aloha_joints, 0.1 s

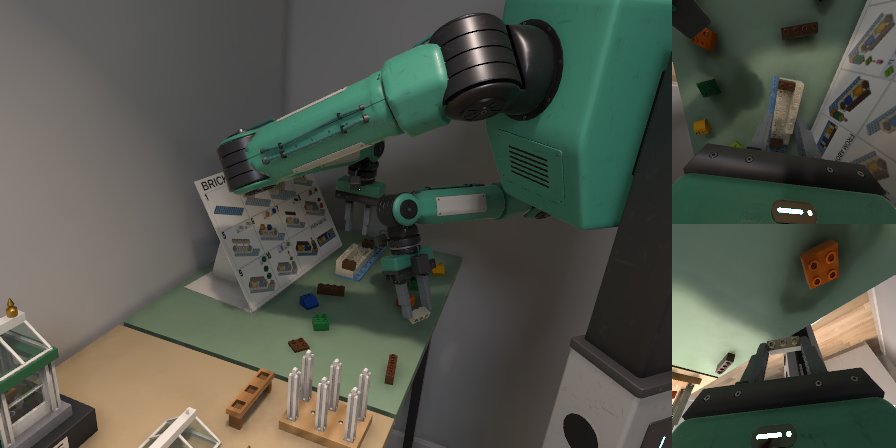R joints 42 -6 -92 86 65 -97 -102, 252 159 53, -39 -13 -91, 29 -96 1, 47. L joints 52 40 -74 104 60 -88 15, 526 180 122, 0 0 -100, 71 70 0, 34. Torso joints 791. Base. Camera -521 694 608, 85 -37 -38, -37 -93 7
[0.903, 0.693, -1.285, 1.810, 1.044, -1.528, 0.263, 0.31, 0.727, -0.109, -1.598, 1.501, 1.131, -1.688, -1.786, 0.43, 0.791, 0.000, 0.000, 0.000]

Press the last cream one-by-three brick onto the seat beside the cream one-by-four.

[0.903, 0.694, -1.285, 1.810, 1.044, -1.528, 0.263, 0.31, 0.769, -0.094, -1.657, 1.589, 0.953, -1.629, -1.710, 0.33, 0.791, 0.000, 0.000, 0.000]
